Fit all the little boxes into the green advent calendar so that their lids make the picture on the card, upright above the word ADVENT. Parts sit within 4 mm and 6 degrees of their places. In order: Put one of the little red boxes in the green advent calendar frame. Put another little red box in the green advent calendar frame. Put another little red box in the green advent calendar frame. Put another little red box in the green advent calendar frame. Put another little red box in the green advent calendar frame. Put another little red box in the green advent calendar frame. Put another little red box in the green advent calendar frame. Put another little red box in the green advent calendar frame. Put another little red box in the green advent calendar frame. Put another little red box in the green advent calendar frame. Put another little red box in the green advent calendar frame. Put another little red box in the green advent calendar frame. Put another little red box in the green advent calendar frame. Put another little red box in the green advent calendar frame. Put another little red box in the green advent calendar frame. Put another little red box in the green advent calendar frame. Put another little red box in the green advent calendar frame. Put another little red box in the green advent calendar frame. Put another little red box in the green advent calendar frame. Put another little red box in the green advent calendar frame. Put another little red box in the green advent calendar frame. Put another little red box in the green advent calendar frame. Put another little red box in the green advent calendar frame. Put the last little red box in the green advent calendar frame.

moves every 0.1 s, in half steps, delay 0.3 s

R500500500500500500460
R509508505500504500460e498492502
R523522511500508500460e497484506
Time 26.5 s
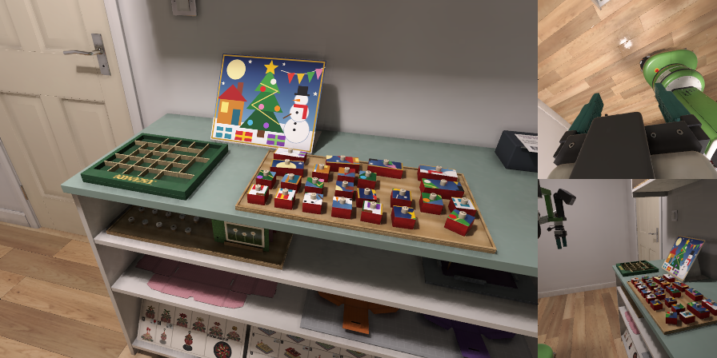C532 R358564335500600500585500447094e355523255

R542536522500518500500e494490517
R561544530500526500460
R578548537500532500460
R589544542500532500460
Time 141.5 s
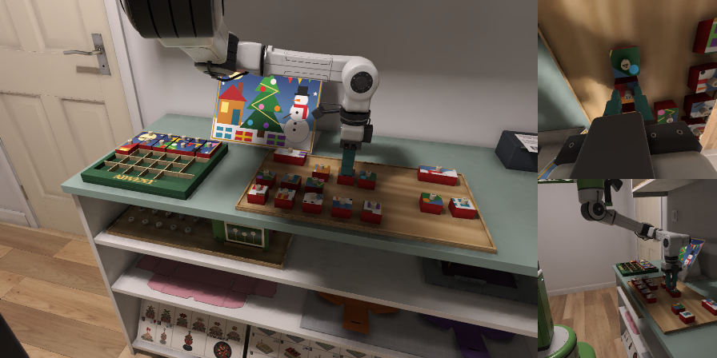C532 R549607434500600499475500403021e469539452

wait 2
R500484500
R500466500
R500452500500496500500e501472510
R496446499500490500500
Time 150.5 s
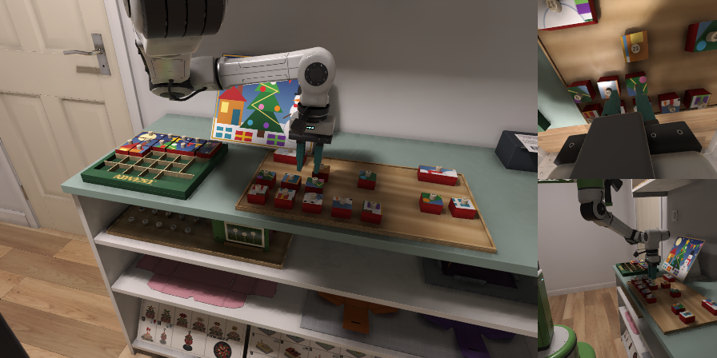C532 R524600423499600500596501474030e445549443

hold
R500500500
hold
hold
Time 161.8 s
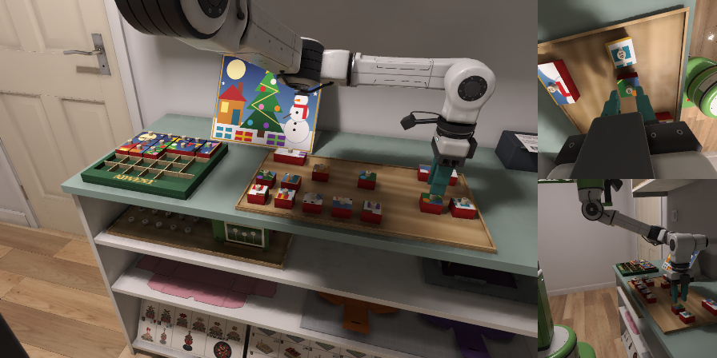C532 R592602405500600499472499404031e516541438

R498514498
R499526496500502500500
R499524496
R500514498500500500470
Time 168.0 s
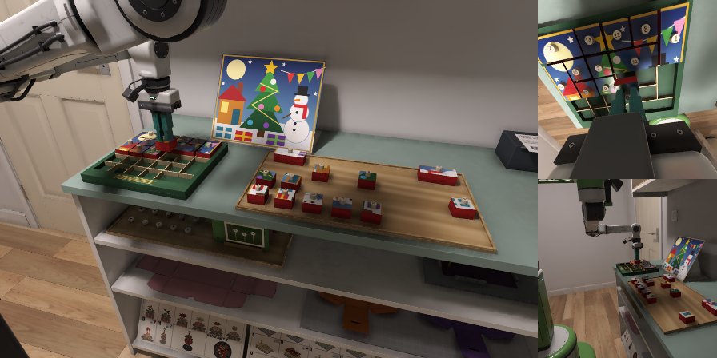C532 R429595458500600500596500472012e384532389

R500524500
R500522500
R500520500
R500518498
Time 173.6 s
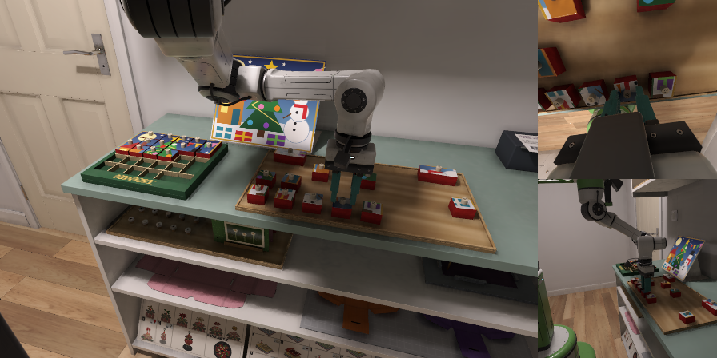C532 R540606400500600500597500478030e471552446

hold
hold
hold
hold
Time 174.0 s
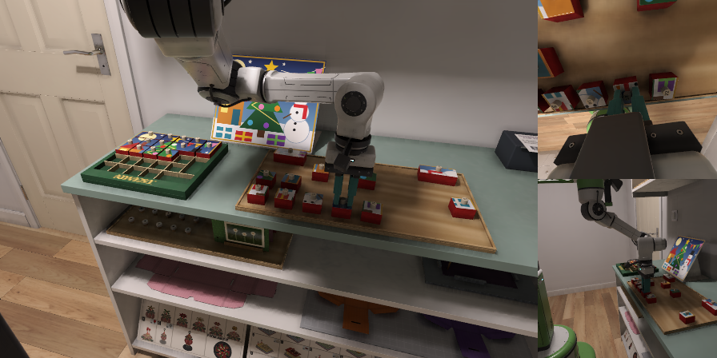C532 R540607400500600500597500478014e471552445

hold
R500482498
R500464498500502500500
R500452500500506500500e510476515
R498448502500512500500e512470518
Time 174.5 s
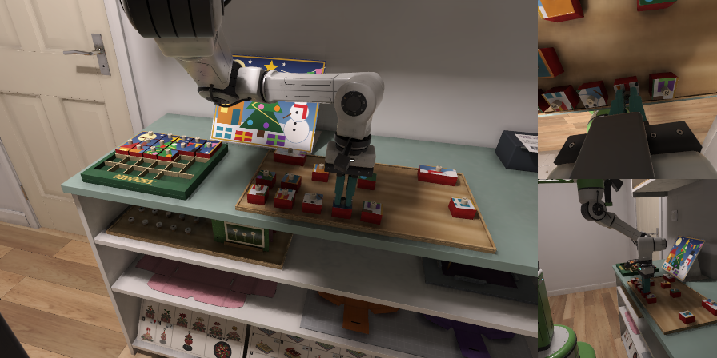C532 R540607400500600500597500478012e471552445

R485450508500524500500e495464520
R470460514500532500500e471462522
R448474529500536500500
R428486539500536500500
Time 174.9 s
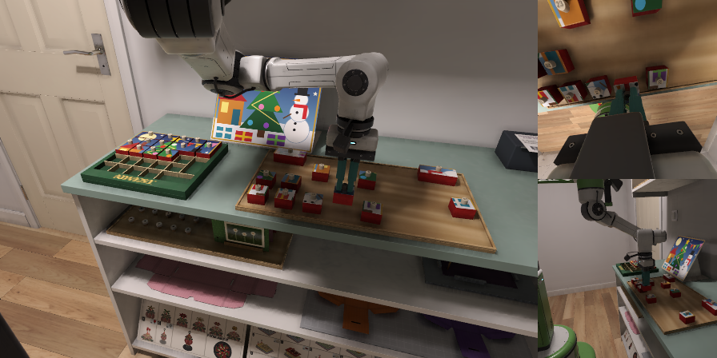C532 R540596400500600500596500471012e473548448

R413492547500536500500
R407498550500536502500e370450495
R402500554500536502500e365444482
R400500553500538502500e367440470
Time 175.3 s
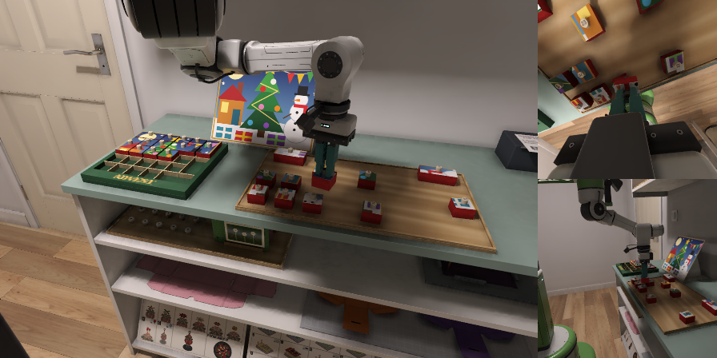C532 R527592407501600500585500447012e461540451

R400498553500538500500e369436456
R402498554500536500500e376430447
R402500554500536500500e384438434
R402500554500536502500e390470417
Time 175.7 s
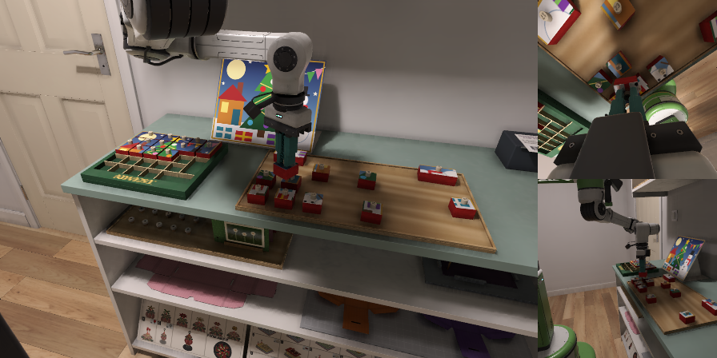C532 R506592418500600500567500426012e432529448

R400500553500536502500e398498402
R402500554500538500500e412502400
R402500554500538500500e424504401
R402498556502538500500e442512406
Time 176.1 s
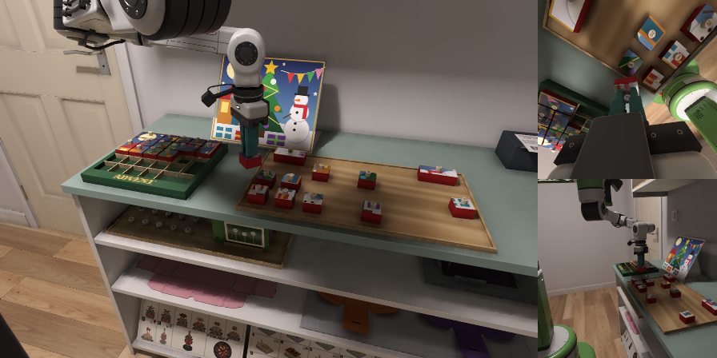C532 R485591430500600500545500411012e407517433

R402502554500538500500e453510415
R402504552500538502500e466490437
R409506548502536502500e476478454
R420508544502536500500e484478468
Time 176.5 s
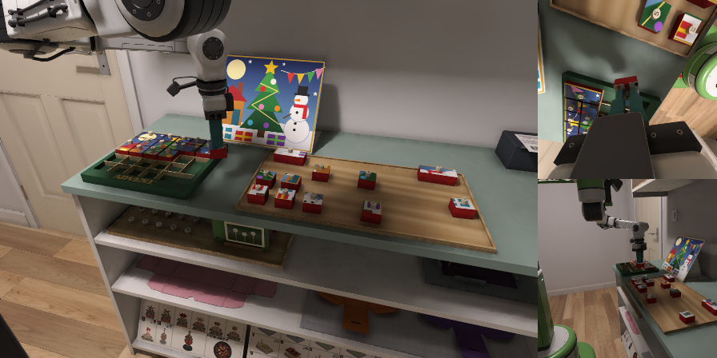C532 R464591442501600500519500402012e390519412

R437510534500538500500
R454510526500536500500
R472508516502530500500
R485506508502522500500
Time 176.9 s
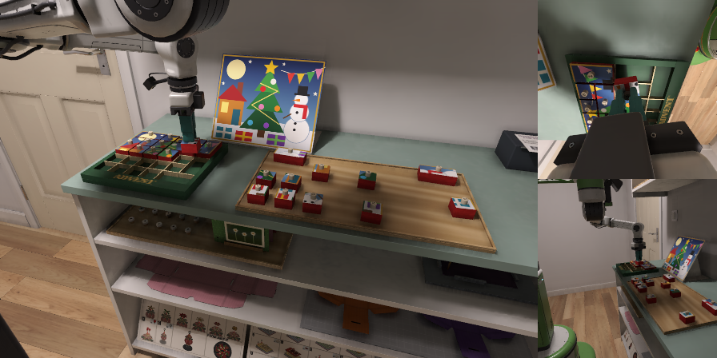C532 R446593452500600500492500400012e384516401

hold
hold
R500500500500500500500
hold
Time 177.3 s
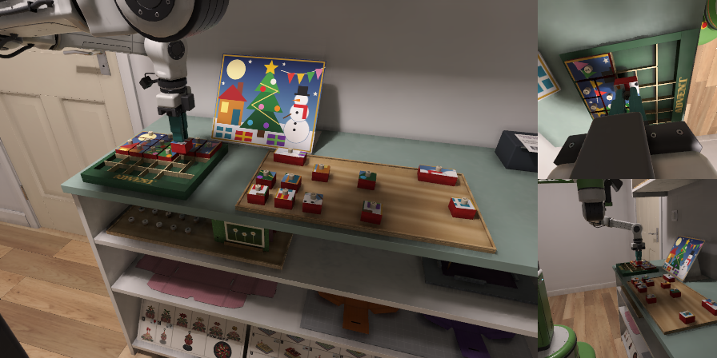C532 R440595455500600500473500404012e383514399

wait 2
R500510500
R500520502
R500526502
R500526500
R500524498
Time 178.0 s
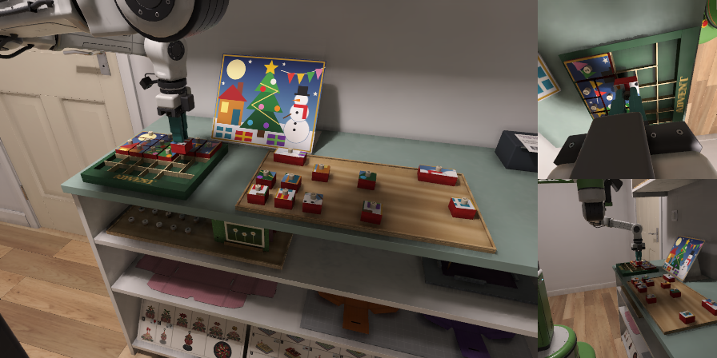C532 R440596455500600500473500404012e383515399

R500522500
R500520500
R500518500
R500514500
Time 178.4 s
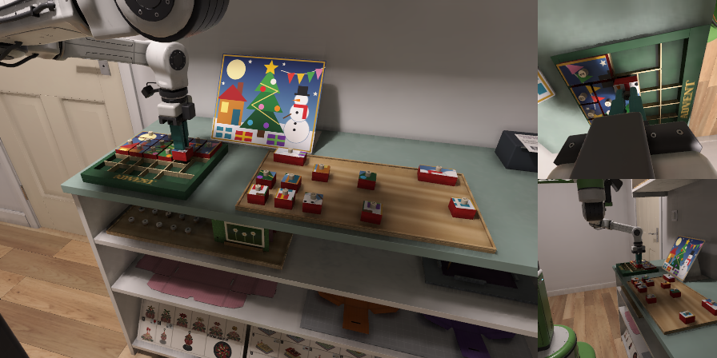C532 R440601455500600500473500404012e384519399

R500508500
R500504500
hold
hold
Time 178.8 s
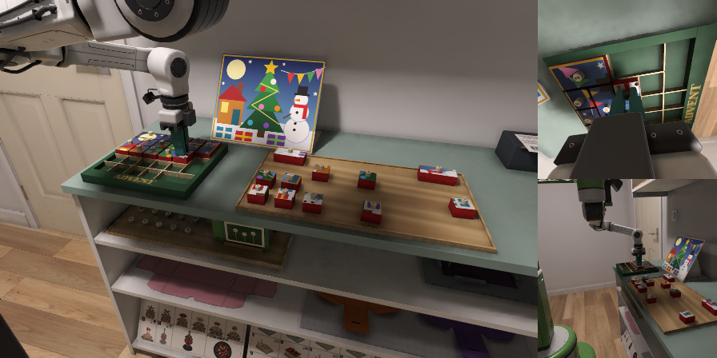C532 R440605455500600500473500404012e384521399

hold
R500498500500500500510
R500498500500500500507
hold
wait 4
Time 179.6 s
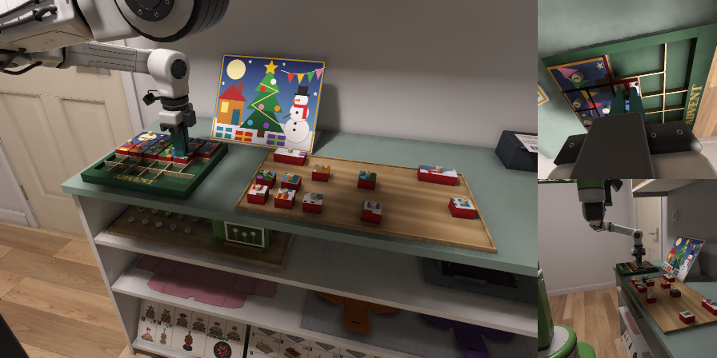C532 R440606455500600500473500404012e384521399

hold
R500492498500498500511
R500480498500494500500
R508470499500488500500
R525466497500482500500e502482514
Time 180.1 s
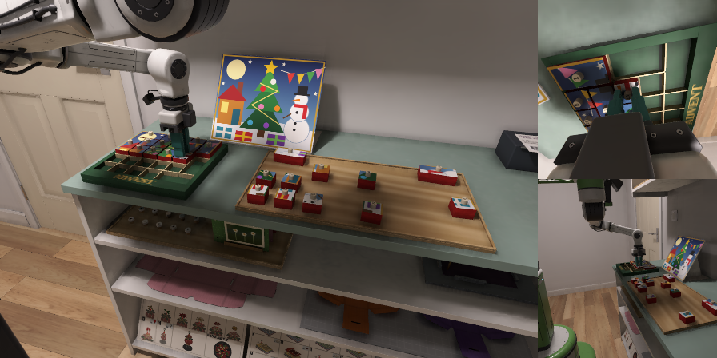C532 R440606455500600500473500404019e384521399

R547470496500476500500
R570478493500476500500
R588490489498476500500
R600496489498476500500
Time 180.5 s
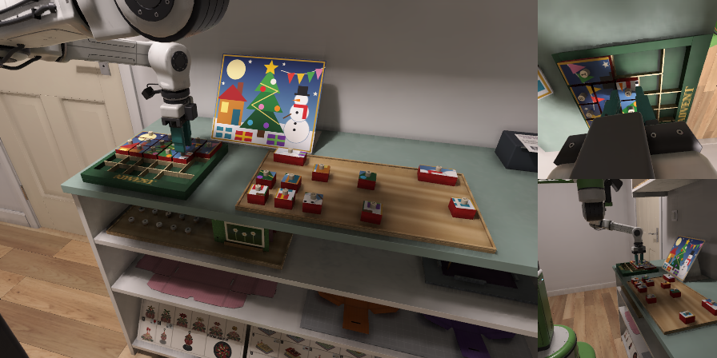C532 R442600455500600500481500402030e384519400

R607498488500476500500
R608500488500476500500
R610500488500476500500e566530577
R610500488500476500500e575530576
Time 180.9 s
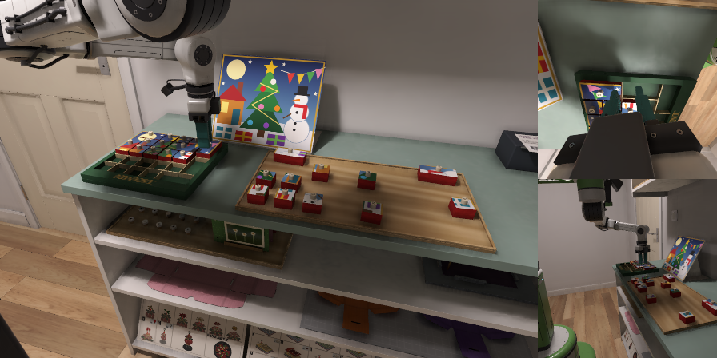C532 R460597453500600500499500400030e390522411

R609498486500476500500e579532571
R609500486500474500500e586534566
R608500488500474500500
R608500488500476500500
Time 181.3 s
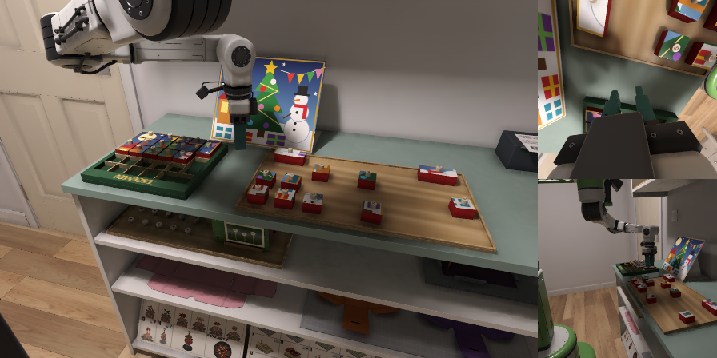C532 R483597450500600500517500401030e404529427

R608500488500476500500
R608500488500476498500
R608498488502476498500e606518536
R608498488502476500500e609512533
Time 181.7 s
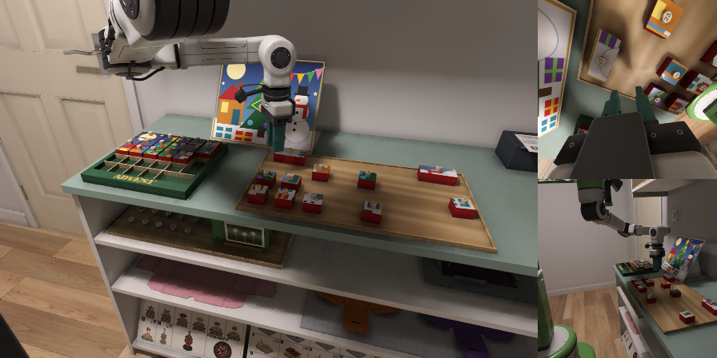C532 R507597448500600499535500406030e424536441

R610500488500476500500e610510525
R608500488500476498500e609510514
R608500488500476498500e608506508
R608500488500476498500
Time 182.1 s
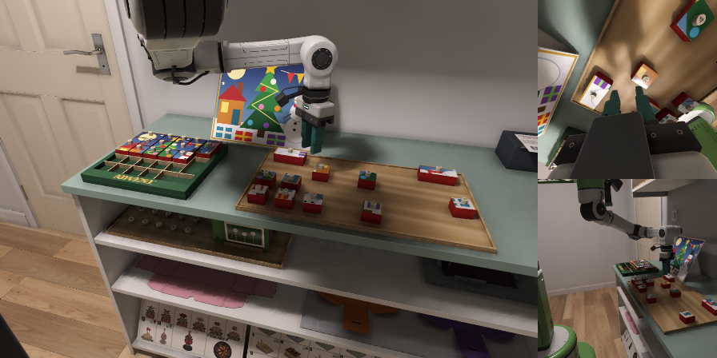C532 R530597445499600500551500414030e448541449

R608498488500476500500
R608498488502476500500
R608500488502476498500e605490488
R608500490500476498500e603486483
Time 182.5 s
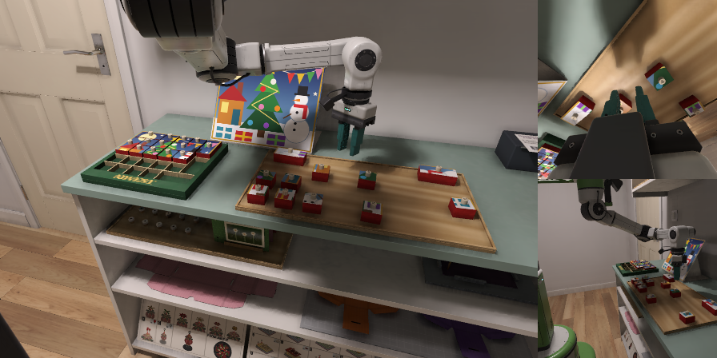C532 R553598442500600499566500425030e471542451

R608500490500476498500e604484475
R610502490502476498500
R606504492502476498500
R596508491500476498500
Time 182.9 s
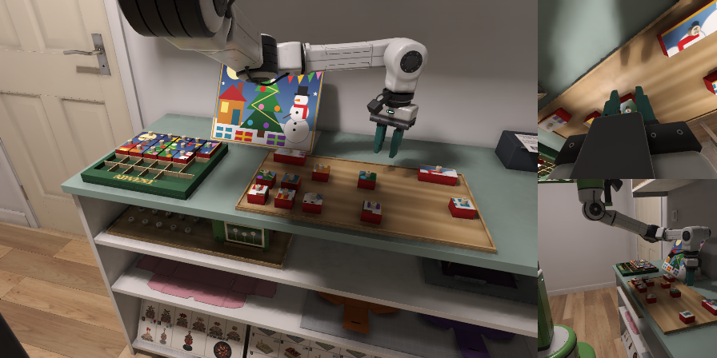C532 R577598439499600499578500438030e495541448

R578510492500476498500
R559512496502476498500
R540510501502480498500
R524508501502484498500
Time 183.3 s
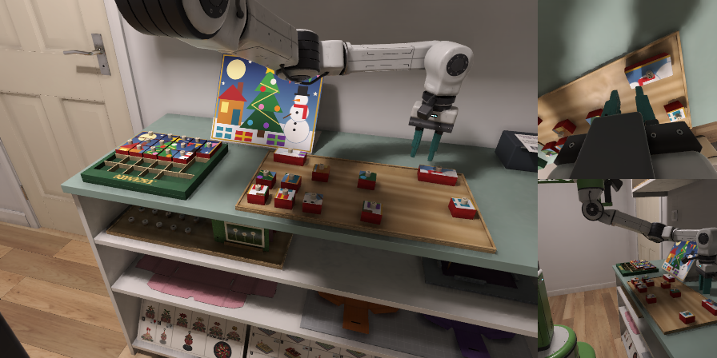C532 R599599437499600499588500453030e517538439

R510504501500490498500
R504502503
hold
hold
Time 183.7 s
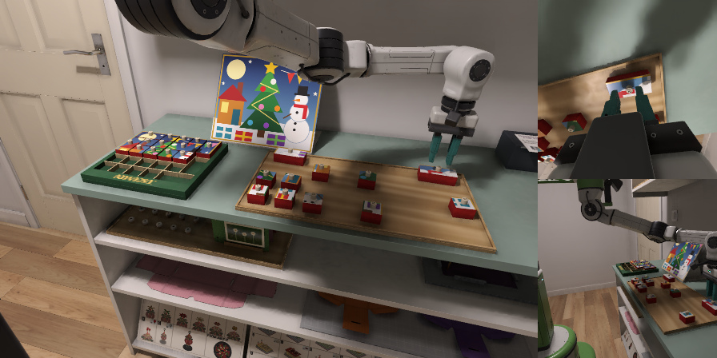C532 R608601436499600500594501467030e526536433

hold
R500500500
hold
R500508498
R499520496
R499526494
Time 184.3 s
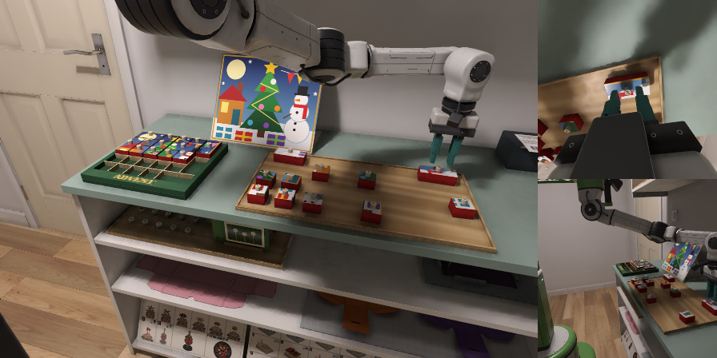C532 R609602436500600499595500469030e526536432

R499520496
R500510498500500500470
R500504498
R500502498
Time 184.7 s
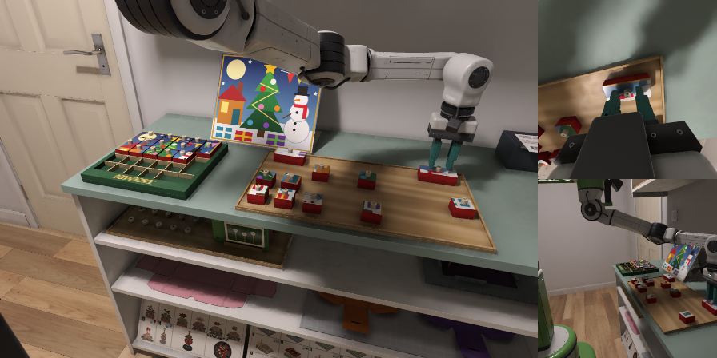C532 R609605435500600499595500469030e526538431

hold
hold
hold
hold
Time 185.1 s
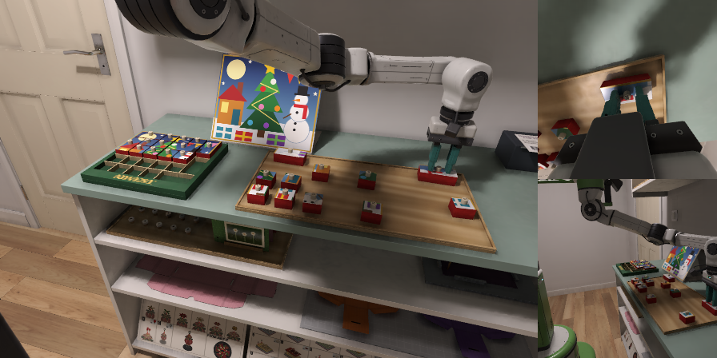C532 R609607435500600499595500469030e527539431

hold
hold
hold
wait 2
R500482500e499486508
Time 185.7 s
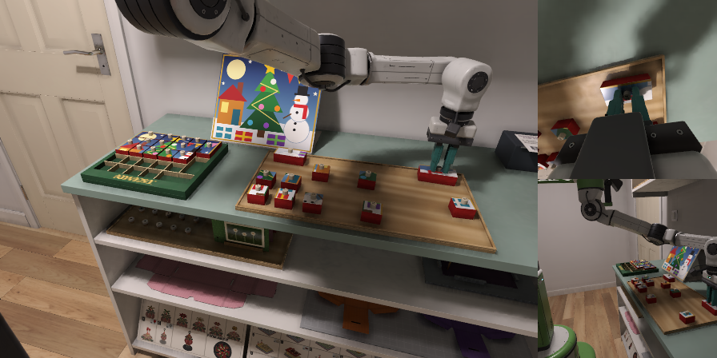C532 R609607435500600499595500469014e527539431

R500464500
R500450502502504500500
R496448499500508500500
R484450502500516500500
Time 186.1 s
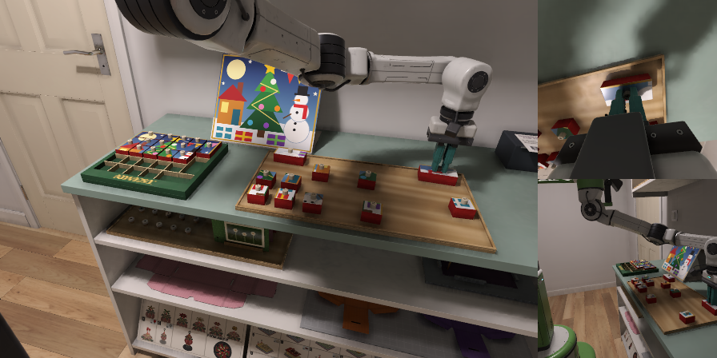C532 R609606435500600499595500469012e526538432

R465460503500522500500
R441474504500526502500
R421486504500526502500e426510543
R402494505500526502500e409516544
